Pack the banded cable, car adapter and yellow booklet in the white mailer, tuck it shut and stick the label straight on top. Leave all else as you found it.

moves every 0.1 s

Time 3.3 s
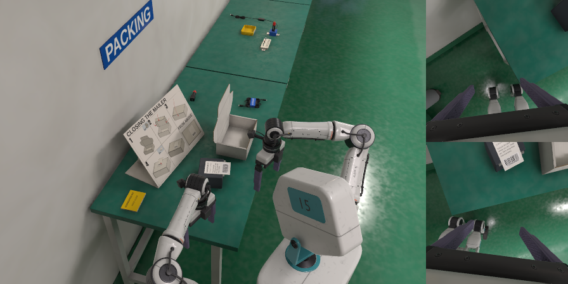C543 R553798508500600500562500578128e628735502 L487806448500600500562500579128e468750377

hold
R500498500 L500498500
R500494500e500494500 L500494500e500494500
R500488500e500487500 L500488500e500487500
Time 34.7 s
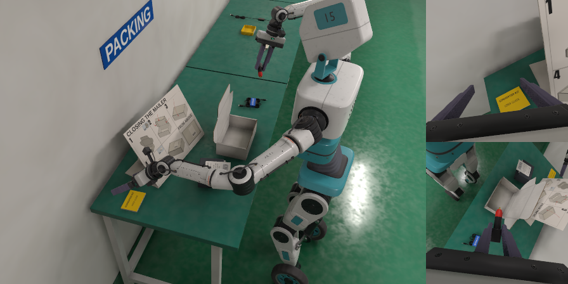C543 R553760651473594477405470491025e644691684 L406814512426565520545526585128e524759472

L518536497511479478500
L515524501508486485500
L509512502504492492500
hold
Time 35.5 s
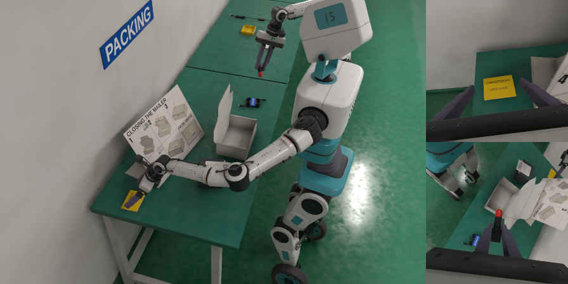C543 R553760651473594477405470491025e644691684 L414829512444582513522500597128e521761477

L498510502
L495520504
L495521504
L495517503
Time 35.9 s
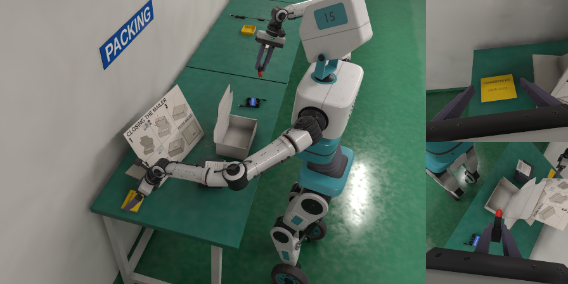C543 R553760651473594477405470491025e644691684 L412835513444582513523500597128e520764481

L496515502
L496513501
L497508500
hold
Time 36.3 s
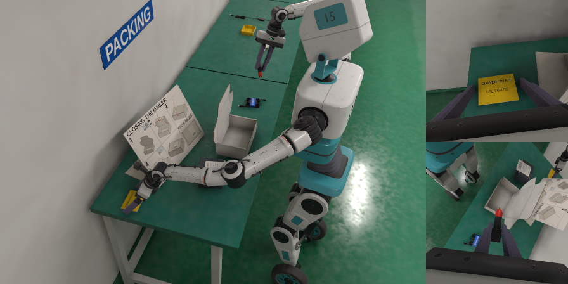C543 R553760651473594477405470491025e644691684 L411841513444582513523500597128e519767486

hold
L500500500500500500460
L500500500500500500460
L500500499500500500460
hold
L500500500500500500460
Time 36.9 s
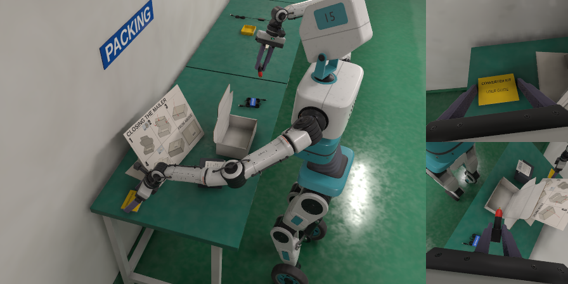C543 R553760651473594477405470491025e644691684 L411841513444582513523500597104e519767486

L500500500500500500460
L500500500500500500490
L500500500500500500490
L500500500500500500490
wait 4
L503492500
L506482499e502488485
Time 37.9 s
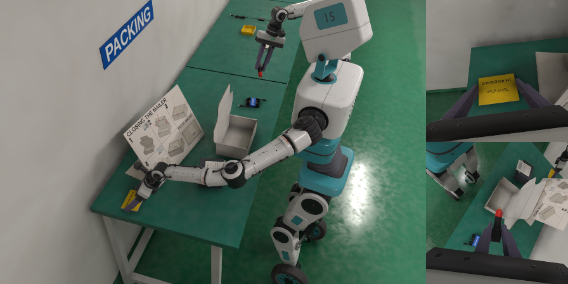C543 R553760651473594477405470491025e644691684 L411839513444582513523500597104e519766484

L510471499
L514462500
L518456502
L521451505
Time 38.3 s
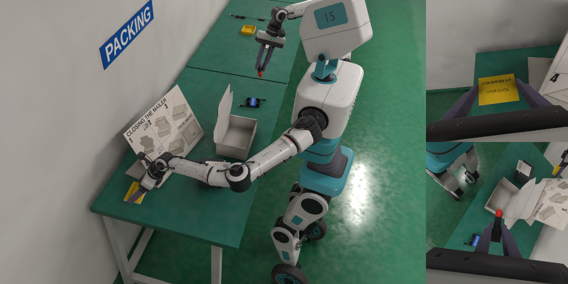C543 R553760651473594477405471491025e644691684 L417824513444582513522500597104e523758473

L524448507
L526447507
L526445508
L526445508500501499500
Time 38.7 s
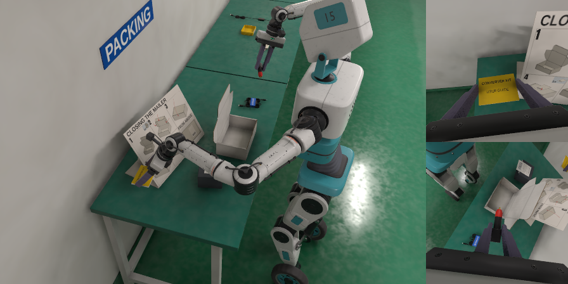C543 R553760651473594477405471491025e644691684 L428800517443581513522500597104e527750465

L526445508
L527446509
L530450513e501486497
L534455518500501499500e498487501
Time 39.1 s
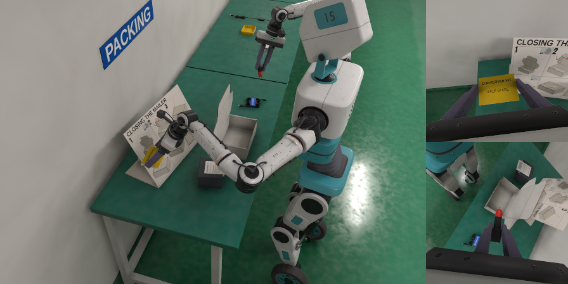C543 R553760651473594477405471491025e644691684 L440777521444582513523500597104e529744462

L539464525e497490502
L543474532e494493506
L545483536
L546490538
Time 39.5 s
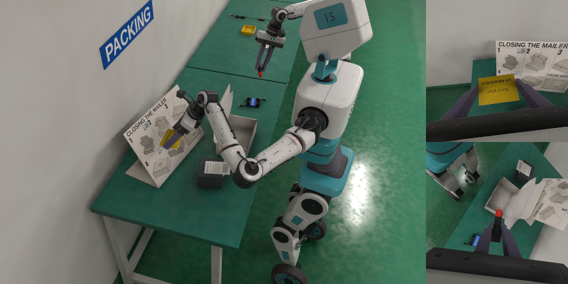C543 R553760651473594477405471491025e644691684 L459765534444582513524500597104e527741464

L547493539500501499500
L547494540
L547493540
L547493540501501499500e482483532
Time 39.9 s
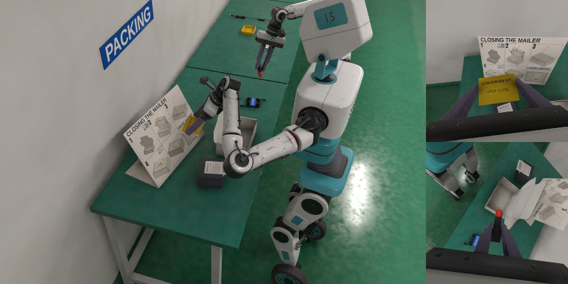C543 R553760651473594477405471491025e644691684 L479762551444582513524500597104e519740475

L547493541e485468532
L548493540500501499500e487461536
L548494540e492454539
L547494539500502499500e500448541
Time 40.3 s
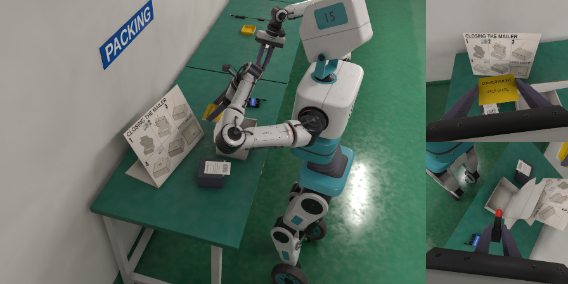C543 R553760651473594477405471491025e644691684 L497759567444582514525500597104e514723491

L547493539e508444544
L547494539e513448548
L546498540e512464555
L544506540e511480558
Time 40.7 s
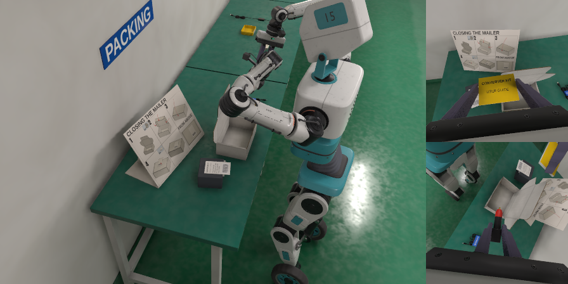C543 R553760651473594477405471491025e644691684 L520757586444582514525500597104e517702513

L533523535
L521540529
L507552521501502500500
L497558514
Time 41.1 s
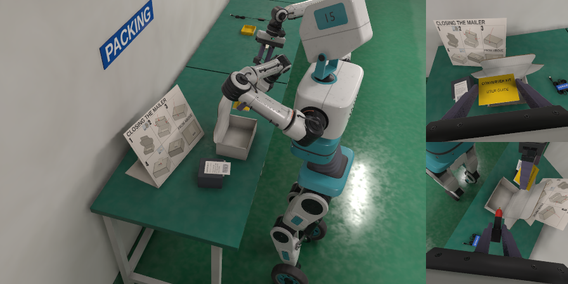C543 R553760651473594477405470491025e644691684 L530769598444582514526500597104e519705533

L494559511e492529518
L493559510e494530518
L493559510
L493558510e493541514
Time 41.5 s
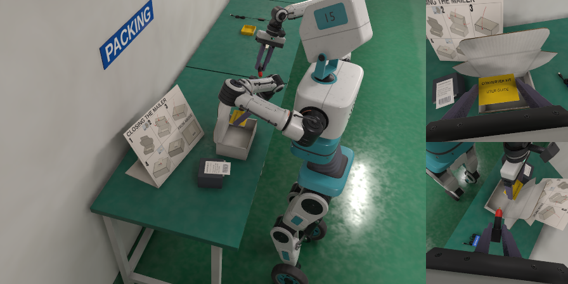C543 R553760651473594477405470491025e644691684 L527799604444582515526500596104e516718542

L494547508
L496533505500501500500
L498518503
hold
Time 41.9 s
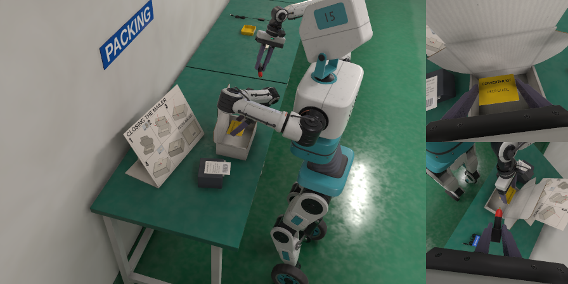C543 R553760651473594477405470491025e644691684 L525814606444582515527500596093e515730546

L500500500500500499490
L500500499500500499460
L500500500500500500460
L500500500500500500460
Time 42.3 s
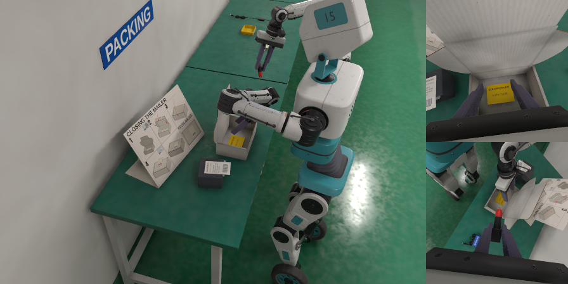C543 R553760651473594477405470491025e644691684 L525814606445582516527500596064e514730545

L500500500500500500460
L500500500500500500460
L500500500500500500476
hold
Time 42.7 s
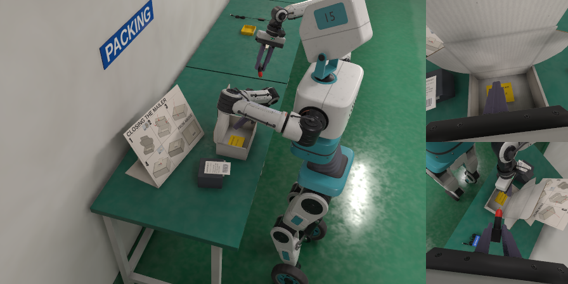C543 R553760651473594477405470491025e644691684 L525814606445582516527500596000e514730545

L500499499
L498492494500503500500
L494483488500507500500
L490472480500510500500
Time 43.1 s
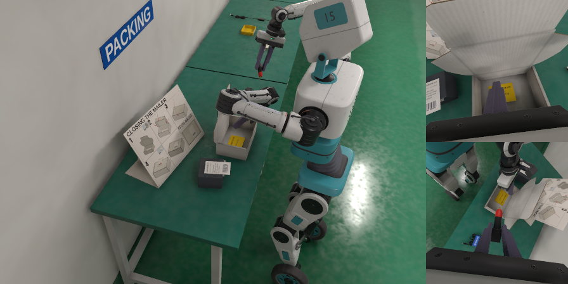C543 R553760651473594477405470491025e644691684 L523811604446582518532500595000e513727540

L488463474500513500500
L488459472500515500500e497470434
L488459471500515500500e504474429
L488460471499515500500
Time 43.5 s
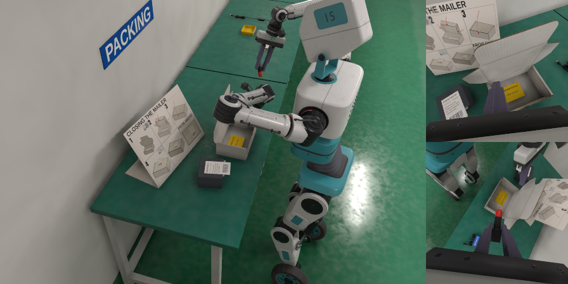C543 R553760651473593477405470491025e644691684 L518793591451582530552500585000e512715511

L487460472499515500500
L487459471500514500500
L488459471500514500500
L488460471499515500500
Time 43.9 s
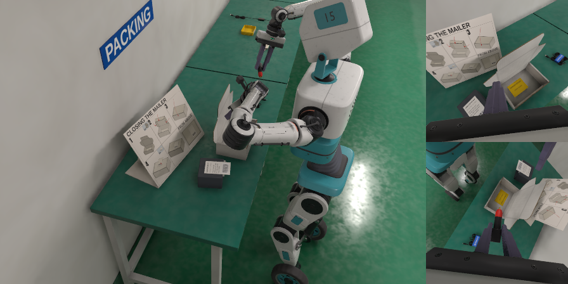C543 R553760651473593477405470491025e644691684 L513775578459582541570499571000e522715478

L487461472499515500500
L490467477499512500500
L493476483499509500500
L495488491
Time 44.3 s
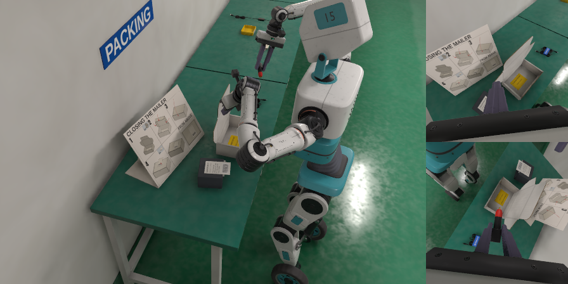C543 R553760651473594477405470491025e644691684 L509760568468582547583500556000e531721463

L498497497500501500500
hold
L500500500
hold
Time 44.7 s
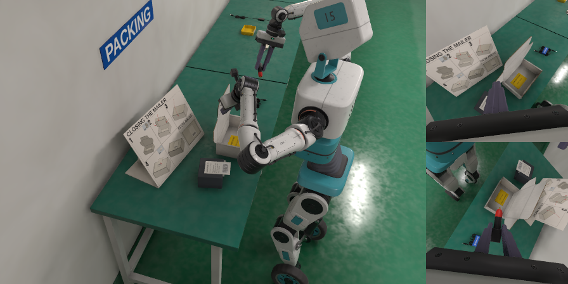C543 R553760651473594477405470491025e644691684 L509759567469582548583500555000e532722462

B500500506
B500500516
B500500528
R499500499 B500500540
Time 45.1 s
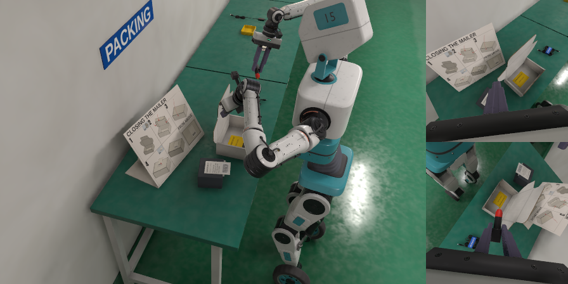C543 R548760646475594475406470485025e639691685 L509759560465582546579500561000e537722458

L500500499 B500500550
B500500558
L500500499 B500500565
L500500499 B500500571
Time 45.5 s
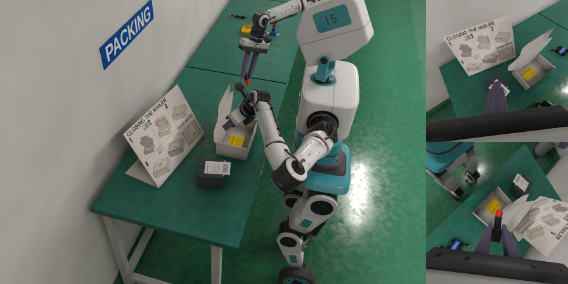C543 R534760631480594471410471468025e617691685 L512759538458582538567500575000e557722444

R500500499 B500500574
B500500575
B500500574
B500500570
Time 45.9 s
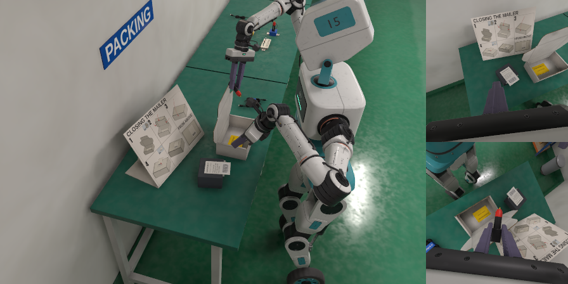C543 R522760611486594468419471450025e589691680 L519759516451582529550500587000e586722432

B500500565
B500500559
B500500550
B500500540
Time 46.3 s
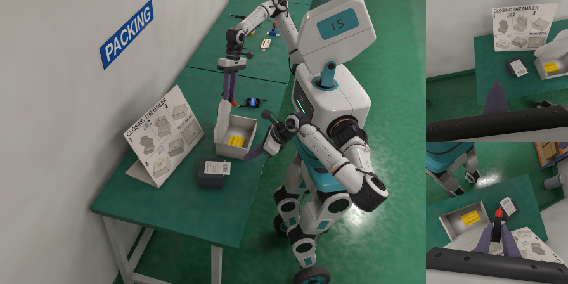C543 R515760590493594466430471435025e568691672 L531759496446582519532499595000e611722427

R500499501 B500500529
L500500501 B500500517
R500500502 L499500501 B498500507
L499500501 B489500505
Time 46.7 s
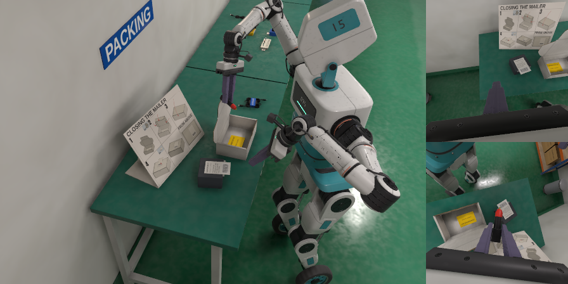C543 R514760585494594465433471432025e562691669 L534759492445582516528500596000e620722427

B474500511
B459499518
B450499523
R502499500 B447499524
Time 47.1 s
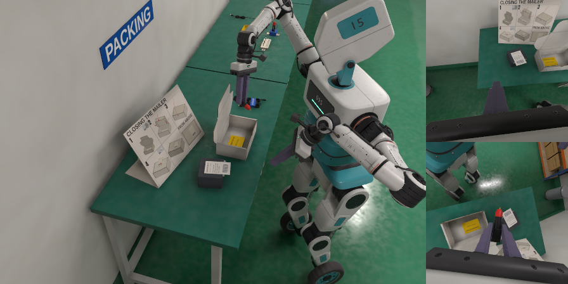C543 R531760584496594465437470428025e573691670 L557759493444582513522500598000e642722431

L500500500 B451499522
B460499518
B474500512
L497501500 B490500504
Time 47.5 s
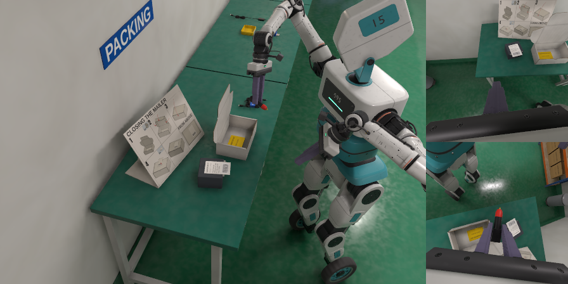C543 R546760584497594465441470425025e584691672 L576759494443582510517500599000e667722437

B500500494
B503500481
B501500468
R501499502 B500500457
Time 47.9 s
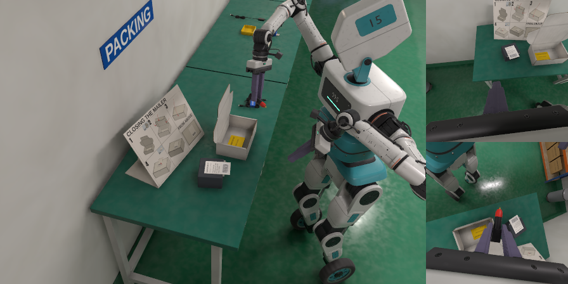C543 R546760591496594465436471429025e589691676 L569759499445582514524500597000e659722437

B499500447
L499500501 B499500438
B500500432
B500500428
